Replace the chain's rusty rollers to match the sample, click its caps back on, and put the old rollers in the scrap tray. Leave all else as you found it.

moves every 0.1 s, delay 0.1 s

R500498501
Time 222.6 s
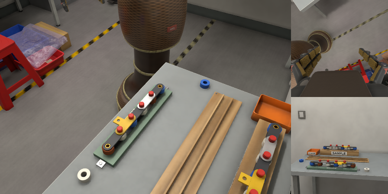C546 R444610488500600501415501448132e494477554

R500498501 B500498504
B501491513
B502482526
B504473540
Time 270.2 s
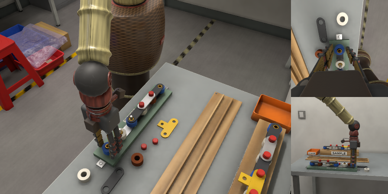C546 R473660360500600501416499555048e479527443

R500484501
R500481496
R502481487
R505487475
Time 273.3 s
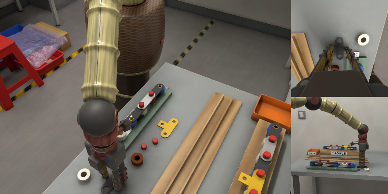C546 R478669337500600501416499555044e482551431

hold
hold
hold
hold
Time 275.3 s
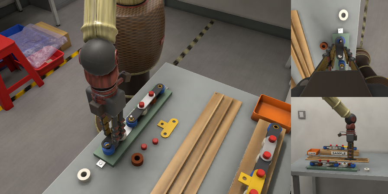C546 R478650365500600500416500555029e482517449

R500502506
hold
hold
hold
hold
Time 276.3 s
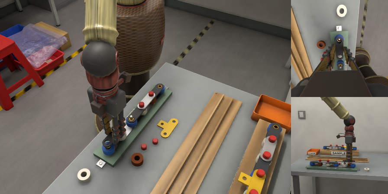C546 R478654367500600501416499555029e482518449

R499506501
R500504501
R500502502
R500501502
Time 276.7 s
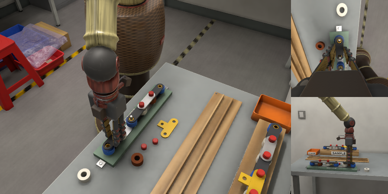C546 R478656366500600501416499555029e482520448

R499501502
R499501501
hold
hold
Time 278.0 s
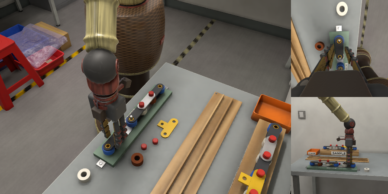C546 R478658366500600501416500555048e481521447

hold
hold
hold
hold
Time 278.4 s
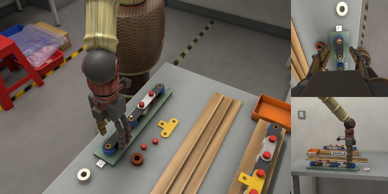C546 R478657366500600501416500555072e481521447

R500494502
R501489502
R505482504
R511478507
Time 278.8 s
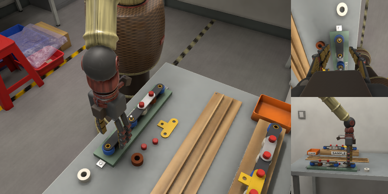C546 R479654367500600501416500555072e482518449

R525478513
R538482520
R546490524
R548498525
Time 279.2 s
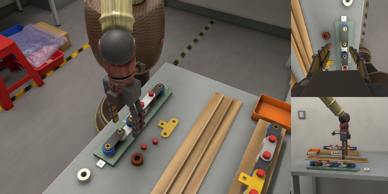C546 R493647374500600500416500555072e490510455

R548507526
R547513525
R542520522
R535526518
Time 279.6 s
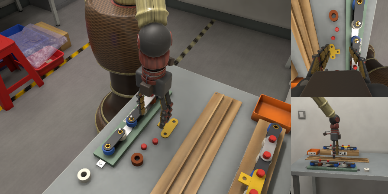C546 R513653384499600501416499555072e500510458

R524528513
R514526509
R506518504
R501512503
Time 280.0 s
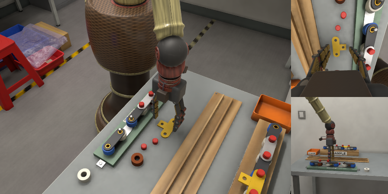C546 R521664387500600501416499555072e505516455

hold
hold
R500498501
hold
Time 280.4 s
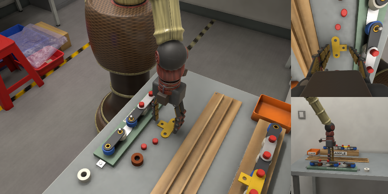C546 R521666387500600501416500555072e505517454

hold
hold
R499501501
R499504501
R499505501
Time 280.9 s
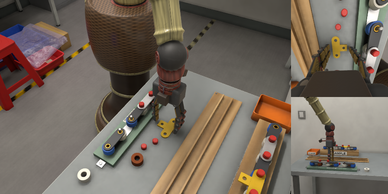C546 R521667387500600501416500555072e505518454

R500504500
hold
hold
hold
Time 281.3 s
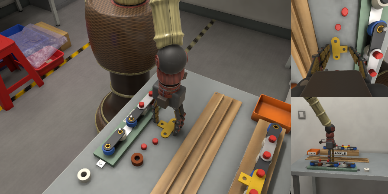C546 R521669387500600501416499555072e505519453

hold
R499498501499501500474
hold
R500498502500500500500
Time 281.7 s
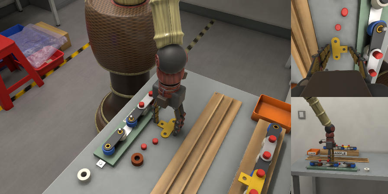C546 R521669387500600500417500556072e505519453

hold
hold
hold
hold
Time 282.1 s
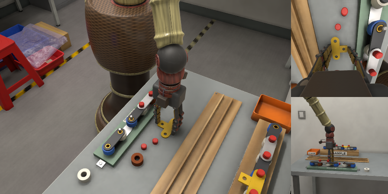C546 R521669387500600501417499555058e505519453

hold
hold
R499496501
R499492501
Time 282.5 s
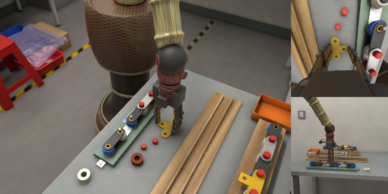C546 R521668387500600501417500555057e505518453

R498485501
R495478500
R487471499
R478466497
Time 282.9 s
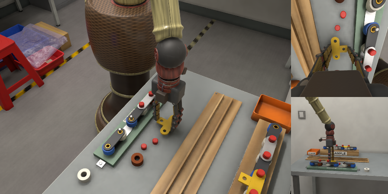C546 R518660387500600500417500555057e503513456

R468467497
R461470496
R456476494
R454481494
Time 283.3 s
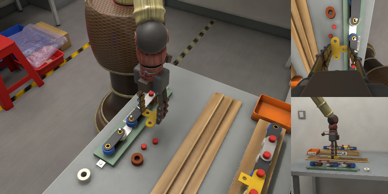C546 R503649385501600500417500555057e494506460

R456489494500499501500
R461495495
R470504497
R479509498
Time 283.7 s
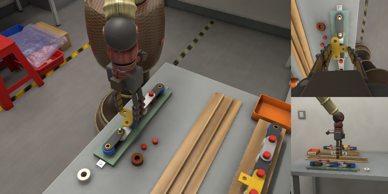C546 R487647382500600501416500554057e486506459

R489510500
R495507501
hold
hold
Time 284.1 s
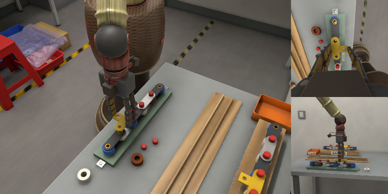C546 R484651382500600501416499554057e485508458

R500498501
hold
hold
hold
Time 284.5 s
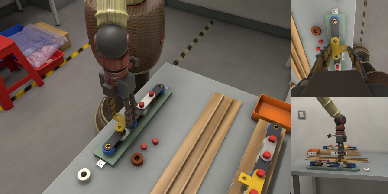C546 R484651382500600501416499554057e485509457

R499500501
R499503502
R499504502
R500503501
R500503501
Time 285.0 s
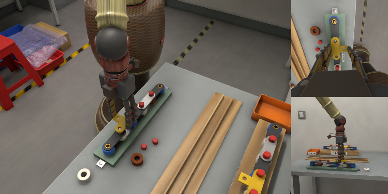C546 R483653382500600501416500554057e485510457

R500504501
R499505501
R499505501
hold
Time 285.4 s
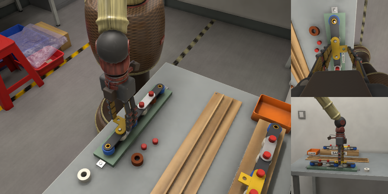C546 R483656382500600501416499554057e485511455

hold
R500499501500501500510
hold
hold
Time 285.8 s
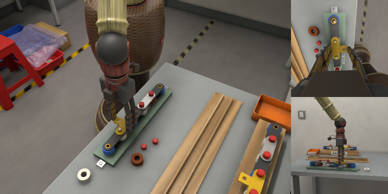C546 R483656382500600501417499555057e485512455

hold
hold
hold
hold
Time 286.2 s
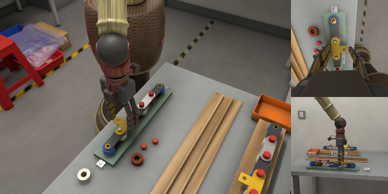C546 R484656382500600501417499555068e485512455

R499494502
R500490502
R503485505
R508483511
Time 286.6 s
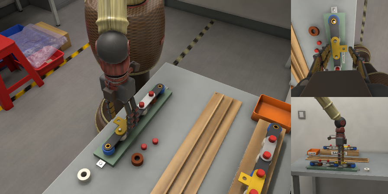C546 R484654382500600501417499555068e485509457

R515482520
R522483527
R525488531
R525494530
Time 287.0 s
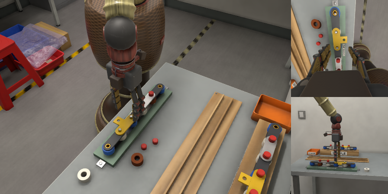C546 R491647391500600500417500555068e489502465

R520503525
R514509518
R507514510
R502514504
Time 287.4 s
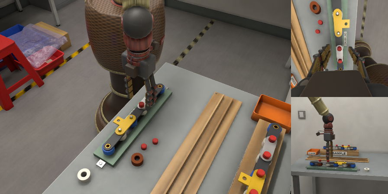C546 R499650400499600501417499555068e493501467

R500511501
R499506501
hold
hold
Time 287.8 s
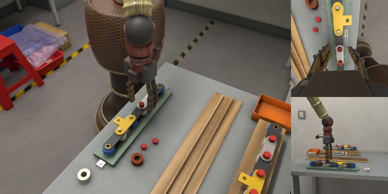C546 R499655400500600501417499555068e493503465

hold
hold
R500499501
Re500498495
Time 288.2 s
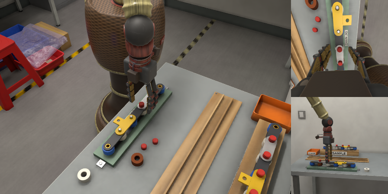C546 R499654400500600501417499555068e493503465

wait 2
R499498502500500500460
R499498502500500500460
R499498502500500500460
hold
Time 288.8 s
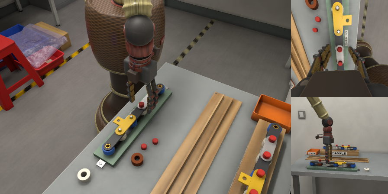C546 R499654400500600501417499555068e493503465

R500499501
R500499501500500500460
R500498501500500500460
R499498501499500500460
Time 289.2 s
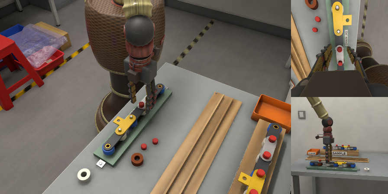C546 R499655400500600501417499555047e493503465

R499498501499500500466
hold
hold
hold
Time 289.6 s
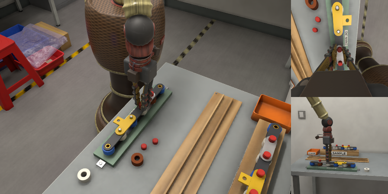C546 R499655400500600500417499555018e493503465

hold
hold
R500498501
R500497501
R500495501
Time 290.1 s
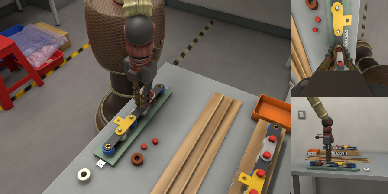C546 R499655400499600500417499555017e493503465

R500493501
R500492501
hold
hold
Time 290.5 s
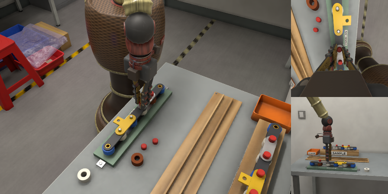C546 R499653400500600500417499555017e493502466

R499498501
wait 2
R500496501
R501493501
R505489498
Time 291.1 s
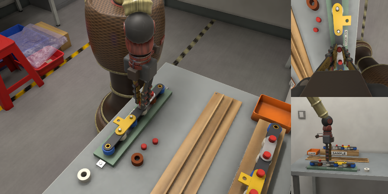C546 R499652400500600500417499555017e493501466

R511489495
R521496489
R529507484
R529517483
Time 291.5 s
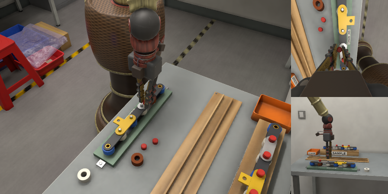C546 R506650396499600500417499555017e497503464

R525524486500500499500
R517526491
R510525495
R505521499
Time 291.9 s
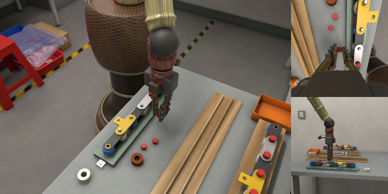C546 R516661390499600501417499555017e502513456

R502517500
R500511501
R499506502
R499501501
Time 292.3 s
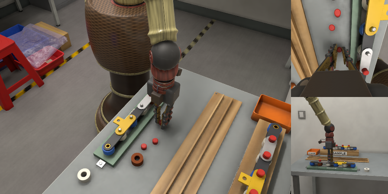C546 R517668390500600501417499555017e503517454

hold
hold
R500498501500500500516
hold
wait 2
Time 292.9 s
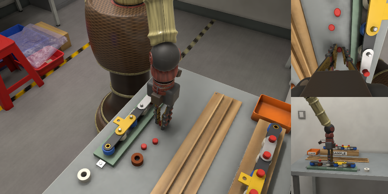C546 R517668390500600501417500555018e503517454

hold
hold
hold
hold
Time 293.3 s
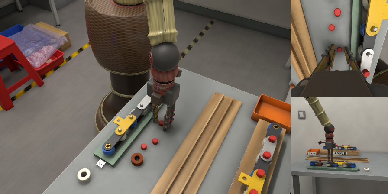C546 R517668390500600501417500555033e503517454

R499497501
R499495501
R500491501
R500488501
R499482503
